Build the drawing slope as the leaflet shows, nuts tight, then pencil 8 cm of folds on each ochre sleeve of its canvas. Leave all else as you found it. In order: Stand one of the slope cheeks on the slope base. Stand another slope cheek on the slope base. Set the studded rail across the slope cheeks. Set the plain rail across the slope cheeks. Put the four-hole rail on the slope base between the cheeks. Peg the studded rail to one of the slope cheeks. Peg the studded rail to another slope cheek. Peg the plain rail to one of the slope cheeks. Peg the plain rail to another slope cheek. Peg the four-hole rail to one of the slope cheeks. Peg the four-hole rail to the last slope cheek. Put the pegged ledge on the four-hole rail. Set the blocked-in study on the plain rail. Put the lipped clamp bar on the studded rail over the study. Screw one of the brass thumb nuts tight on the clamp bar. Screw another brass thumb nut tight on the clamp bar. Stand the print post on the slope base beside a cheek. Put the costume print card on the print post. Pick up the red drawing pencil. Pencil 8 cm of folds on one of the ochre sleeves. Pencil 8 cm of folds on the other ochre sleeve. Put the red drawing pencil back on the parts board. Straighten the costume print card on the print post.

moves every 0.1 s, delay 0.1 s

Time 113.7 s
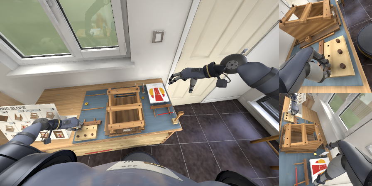C552 R552593337488599507413486547096t515488623i524606624m507607625r490540566l478539560e627553262 L381674306500600500411500454006t515467624i524447626m506444625r491460563l479461557e369588229 E506552

L515474505500497501500
L529478510501494501500r500500497l500500498
L538480514501494501500r499500497l500500498
L541479516501494501500e493489507
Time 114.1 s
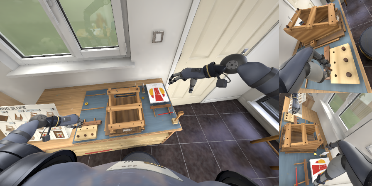C552 R552593337488599507413486547096t515488623i524606624m507607625r490540566l478539560e627553262 L387665308499600500413499450005t514466624i524447626m506444625r491460561l479460554e367584228 E506552

L541478517501494500500
L541477516501494500500r500499498l500499498
L540476517502494500500
L539476518503494500500
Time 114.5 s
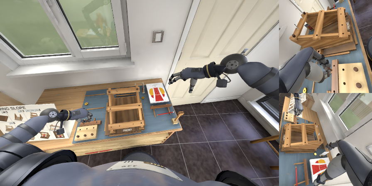C552 R552593337488599507413486547096t515488623i524606624m507607625r490540566l478539560e627553262 L408654316497600502419499442005t514466624i524447626m506444625r490460558l479460552e364579234 E506552

L540477518503493499500
L541479518504492498500r500498499l500499500
L542481517505490498500e517533510
L541483517506488498500e525543508
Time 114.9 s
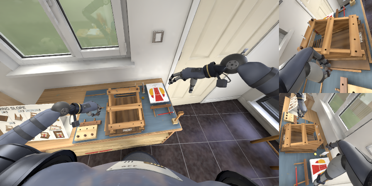C552 R552593337488599507413486547096t515488623i524606624m507607625r490540566l478539560e627553262 L425644324498600507426503433005t514466624i524447626m506444625r490459556l478459551e367588240 E506552

L537487516506488499500
L531492514506489499500
L518496508504493499500
L505499502
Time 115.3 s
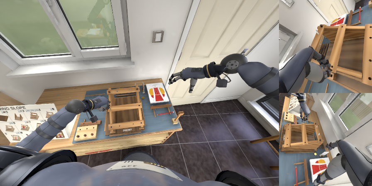C552 R552593337488599507413486547096t515488623i524606624m507607625r490540566l478539560e627553262 L440639331498599515438510422005t514466624i524447626m506444625r490458556l478458551e378603243 E506552

hold
hold
hold
hold
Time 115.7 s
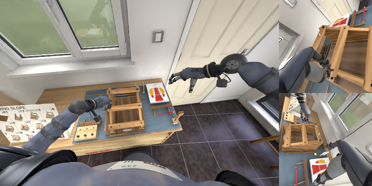C552 R552593337488599507413486547096t515488623i524606624m507607625r490540566l478539560e627553262 L441639331498599515439511422005t514466624i524447626m506444625r490458556l478458551e378603243 E506552

L501507504499500499500
L501514507498500498500
L500513507
L499508505
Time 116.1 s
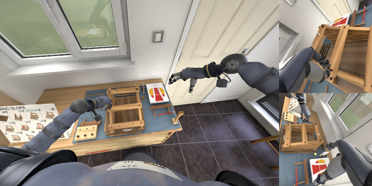C552 R552593337488599507413486547096t515488623i524606624m507607625r490540566l478539560e627553262 L441643333499599513439510422005t514466624i524447626m506444625r490458556l478458551e379604244 E506552

L499503504
L500500503501500500500
L501501499508500501500
L501503494515500502500
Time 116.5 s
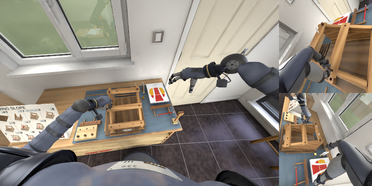C552 R552593337488599507413486547096t515488623i524606624m507607625r490540566l478539560e627553262 L441644335499599516439512422005t514466624i524447626m506444625r490458556l478458551e380605243 E506552

L501505491518500502500
L501505491517500502500
L500504495511499502500
L500502499
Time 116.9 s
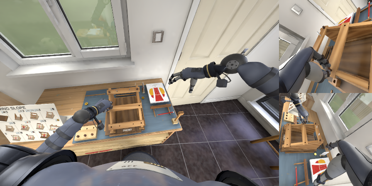C552 R552593337488599507413486547096t515488623i524606624m507607625r490540566l478539560e627553262 L441646333497593537438527426005t514466624i524447626m506444625r490458556l478458551e383607231 E506552

hold
hold
L500504501
L500507503
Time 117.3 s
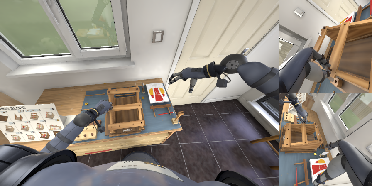C552 R552593337488599507413486547096t515488623i524606624m507607625r490540566l478539560e627553262 L441646332496591540439529427005t514466624i524447626m506444625r490458556l478458551e385608228 E506552

L499508504
L499508504
hold
L500502501
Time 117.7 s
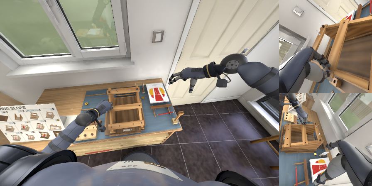C552 R552593337488599507413486547096t515488623i524606624m507607625r490540566l478539560e627553262 L441650334496592540439529427005t514467624i523447626m506444625r490458556l478458551e386609230 E506552

hold
hold
L500500500t502492498i499505498m500504498
Lt501497499i500502499m500501499
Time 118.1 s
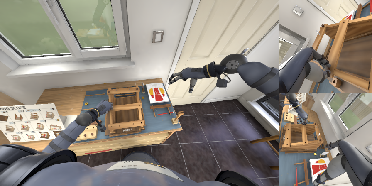C552 R552593337488599507413486547096t515488623i524606624m507607625r490540566l478539560e627553262 L441650334496591540439529427006t514467624i523447626m506444625r490458556l478458551e386609230 E506552

Lt500501500i500499500m500499500
Lt500502500i500498500m500498500
L500498499t500503500i500496500m500496500
L500496498t500504500i500495500m500496500
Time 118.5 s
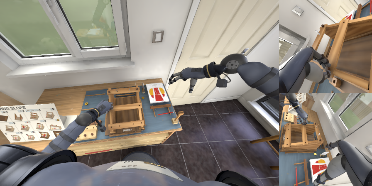C552 R552593337488599507413486547096t515488623i524606624m507607625r490540566l478539560e627553262 L441649334496592540439529427010t514469624i524445626m506442625r490458556l478458551e386609230 E506552

L501489495t500512500i499484500m500487500r500500503l500501501
L499482492499500500500t501509500i500484499m500488500r500501504l500502505
L488481492492499499500t501505500i500488499r500502507l500501504
L475485494486498499500l500501503
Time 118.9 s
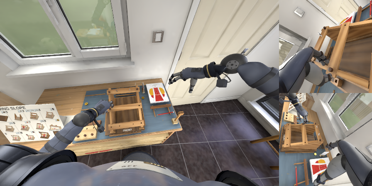C552 R552593337488599507413486547096t515488623i524606624m507607625r490540566l478539560e627553262 L439643331496593536439526425034t515479624i524429625m506429625r490459560l478460555e381605230 E506552

L465490494483498499500r500501504l500500502
L460495491482498499500e467458511
L456499488483497499500r500500502l501500502
L454503485484497498500
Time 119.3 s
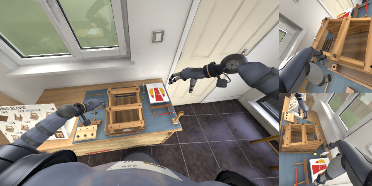C552 R552593337488599507413486547096t515488623i524606624m507607625r490540566l478539560e627553262 L422641326497599511442507418035t515478624i524428625m506428625r490460565l478460557e368587234 E506552

L455508483487499498500l500500502
L457514481490499499500r500500501e493479487
L459520479492499499500l500500501e500492481
L462523476494500499500l501501501
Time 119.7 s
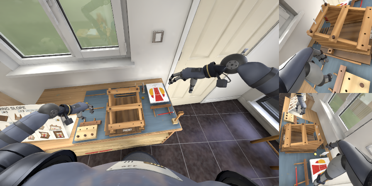C552 R552593337488599507413486547096t515488623i524606624m507607625r490540566l478539560e627553262 L403647317499600494444495417035t515478624i524428625m506428625r490460566l478460559e363577229 E506552

L465526473497501500500
L468528471500502500500
L472529468502502500500e520519467
L476529467504502500500e525523465
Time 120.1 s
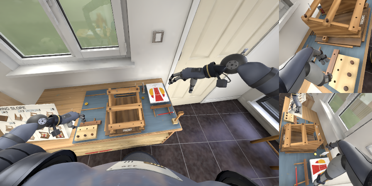C552 R552593337488599507413486547096t515488623i524606624m507607625r490540566l478539560e627553262 L388659305500600493442495419035t515478624i524428625m506428625r490460566l479461560e368580216 E506552

L483527468505503500500
L487522473505503500500
L493513484503502500500
L498505495
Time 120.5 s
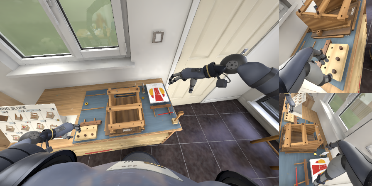C552 R552593337488599507413486547096t515488623i524606624m507607625r490540566l478539560e627553262 L382668294501600500439500420035t515478624i524428625m506428625r490460566l479461560e376586207 E506552

hold
hold
L500512501t500497500i500503500m500503500
L500524501t500496500m500504500
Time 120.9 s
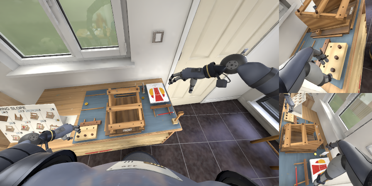C552 R552593337488599507413486547096t515488623i524606624m507607625r490540566l478539560e627553262 L382670294500600500439500421034t515478624i524428625m506429625r490460566l479461560e376587207 E506552

L500522500i500504500m500504500
L500513500t500497500i500503500m500504500
L501506500t500497500i500503500m500504500
Li500503500m500504500
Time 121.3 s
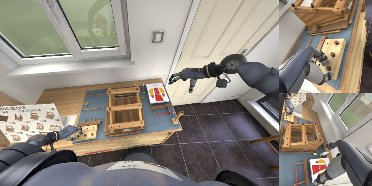C552 R552593337488599507413486547096t515488623i524606624m507607625r490540566l478539560e627553262 L383677294500600500439500421025t515474624i524433625m506434625r490460566l479461560e378591209 E506552

L500500499t500497500i500503500m500504500
Lt500497500i500503500m500504500
Lt500497500i500503500m500504500
Lt500496500i500503500m500504500
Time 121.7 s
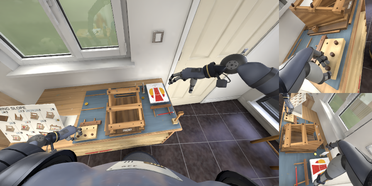C552 R552593337488599507413486547096t515488623i524606624m507607625r490540566l478539560e627553262 L382677294500600500439500421018t515471624i524437625m506439625r490460566l479461560e378591209 E506552

Li500504500m500504500
Lt500496500m500504500
L500497500t500496500i500504500m500504500
L500492501t500496500i500504500m500505500
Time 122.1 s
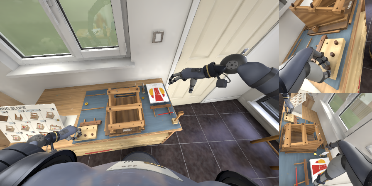C552 R552593337488599507413486547096t515488623i524606624m507607625r490540566l478539560e627553262 L382677294500600500439500421009t515467624i524441625m506444625r490460566l479461560e378591209 E506552

L500482500t500498500i500504500m500505500
L502474501t500498499i500500499m500500499
L515472508497501500500t500493498i499501499m500501498r500500498l500500499
L529474516494501499500t501488496i499503498m500502497r500500497l500500497
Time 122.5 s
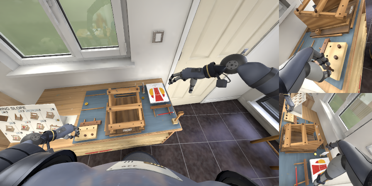C552 R552593337488599507413486547096t515488623i524606624m507607625r490540566l478539560e627553262 L383668295500600499439500421008t515467624i524442625m506446625r490460566l479461560e377587207 E506552

L538476522494500499500m500504498l501500497
L542477525494500499500i499505498r500500497
L544477524495500499500r500500497l501499497
L545478523496500499500i499506499
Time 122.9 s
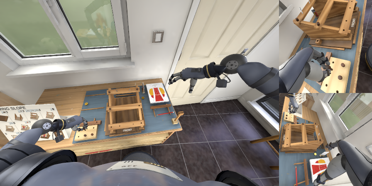C552 R552593337488599507413486547096t515488623i524606624m507607625r490540566l478539560e627553262 L403657305501599489438492422005t515464624i524441625m507446624r491460562l480461556e369583219 E506552

L545479522r500500497l500500498
L545480522499500499500r499500497l500500498
L547482521
L548483521
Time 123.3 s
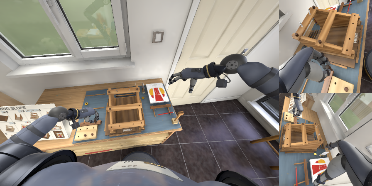C552 R552593337488599507413486547096t515488623i524606624m507607625r490540566l478539560e627553262 L421649313501599487438491422005t515464623i524441626m507446624r490460559l479460553e367585231 E506552

L548485520502499500500i498507498m499504499r500499498l500499498
L549487519503499500500
L551489517504500500500
L551491516504500500500e536538529
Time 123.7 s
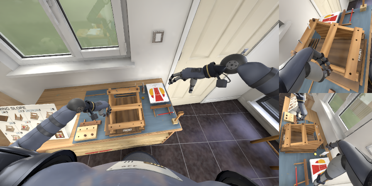C552 R552593337488599507413486547096t515488623i524606624m507607625r490540566l478539560e627553262 L445642323501600490439493421005t515464623i524441626m506447625r490460557l479459551e377601249 E506552

L552493516505500500500i499507497r500498499l500499500
L552494516506500500500
L552495516507500501500
L552496515508500501500
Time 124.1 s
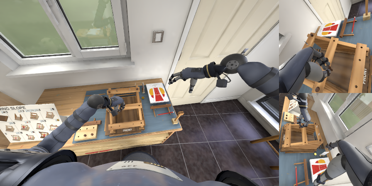C552 R552593337488599507413486547096t515488623i524606624m507607625r490540566l478539560e627553262 L468640330500600499439499421004t515464624i524442625m506447625r490458556l478458551e395615261 E506552

L552497514509500501500
L550498514509500501500
L545500514509500501500
L537501512508500501500
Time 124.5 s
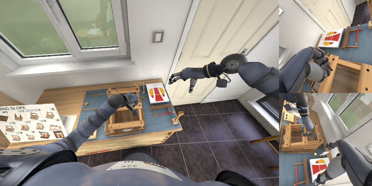C552 R552593337488599507413486547096t515488623i524606624m507607625r490540566l478539560e627553262 L490639337498599512439508421004t515464624i524442625m506447624r490458556l478458551e414622269 E506552

L521501507
hold
L500500499501500499500
L499500499
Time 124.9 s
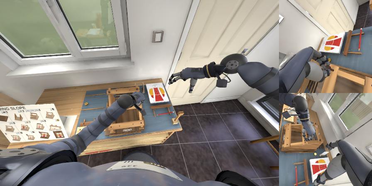C552 R552593337488599507413486547096t515488623i524606624m507607625r490540566l478539560e627553262 L495639339498599516439511422004t515464624i524442625m506447624r490458556l478458551e419623271 E506552

hold
L500501501500500499500
L498507503501500496500
L495513505503501492500
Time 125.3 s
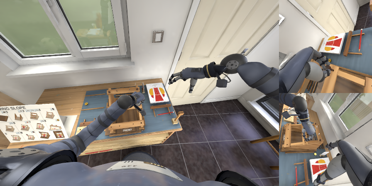C552 R552593337488599507413486547096t515488623i524606624m507607625r490540566l478539560e627553262 L495640339500599517439513422004t515464624i524442625m506447624r490458556l478458551e418623269 E506552

L495513504
L497508504m500501499r499499500
L499502505
L500500505502500500500
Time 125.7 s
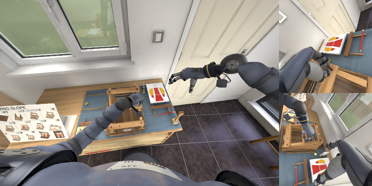C552 R552593337488599507413486547096t515488623i524606624m507607625r490540566l478539560e627553262 L494644341506598518439518423005t515464623i524441625m506447624r490457556l478458551e415623267 E506552

L501501500508500501500
L500503493514500502500
L500505491518500502500
L501506491518500502500
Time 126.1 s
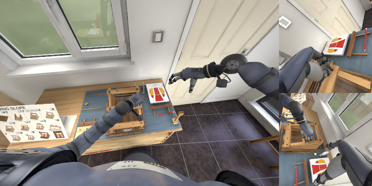C552 R552593337488599507413486547096t515488623i524606624m507607625r490540566l478539560e627553262 L494645341504594533439528426005t515464623i524441625m506446624r490457556l478458551e414624262 E506552

L501504494511500501500
hold
hold
hold
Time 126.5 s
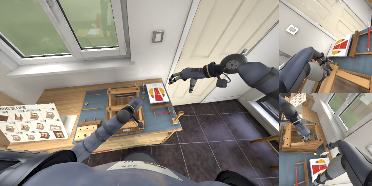C552 R552593337488599507413486547096t515488623i524606624m507607625r490540566l478539560e627553262 L494646339503589545438537430004t515464623i524441625m506447624r490457556l478458551e414625254 E506552

L500504502t502492498i498508497
L500507503
L499508504
L499508504
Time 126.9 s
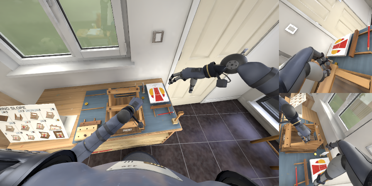C552 R552593337488599507413486547096t515488623i524606624m507607625r490540566l478539560e627553262 L494648340503589545438537430005t515464624i524442625m506447624r490457556l478458551e414625254 E506552

L499505502
hold
L500501500
hold
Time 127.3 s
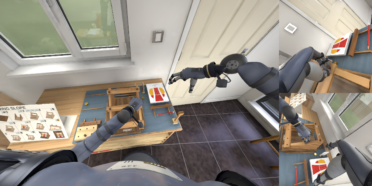C552 R552593337488599507413486547096t515488623i524606624m507607625r490540566l478539560e627553262 L494650341503589545439537430005t515464624i524442625m506447624r490457556l478458551e414625254 E506552

Lt501493498i499506498m500501500
Lt501498499i500502499
L500500500t500501500i500499500m500499500
Lt500502500i500498500m500498500
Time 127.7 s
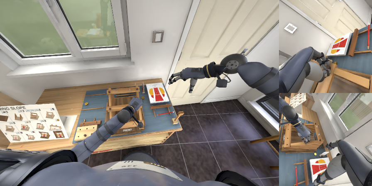C552 R552593337488599507413486547096t515488623i524606624m507607625r490540566l478539560e627553262 L494650341503589545438537430006t515465624i524441625m506446625r490457556l478458551e414625254 E506552

L500499500t500504500i500497500m500496500
L500498499t500505500i500496500m500495500
L500496498t500512500i500489500m500485500r500501502l500501501
L500489495i500491500m500486500r500502506l501502505
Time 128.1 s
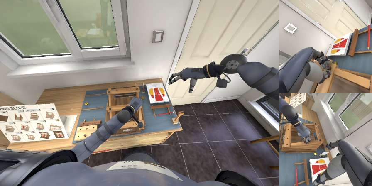C552 R552593337488599507413486547096t515488623i524606624m507607625r490540566l478539560e627553262 L494649341503589545438537430018t515471624i524435625m506439624r490457557l478459551e414625254 E506552

L498481492499500501500t500507501m500489501r500501504l500501504
L486477493492499501500i500498500l500501503
L472475495485499502500r501502503l500500502
L461476494482499502500r501502504
